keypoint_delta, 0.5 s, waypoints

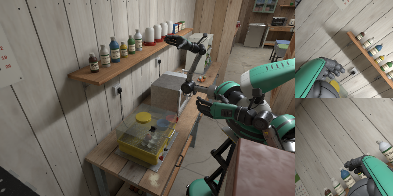R 153 256 1095, -78 -2 -63, -56 -43 71, 96, tips 15 -12 123, 21 106 124, 4 106 125, -13 107 122, -28 104 102. L 271 400 655, -14 10 99, 99 -9 15, 83, tips 15 2 124, 21 -95 126, 4 -96 125, -12 -96 122, -28 -97 106. Camera 1882, -1 52 86, 100 2 0

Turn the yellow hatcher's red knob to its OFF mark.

R500500500 L477618523413526493499505483t500478500i500521500m500523500r500522500l501520503
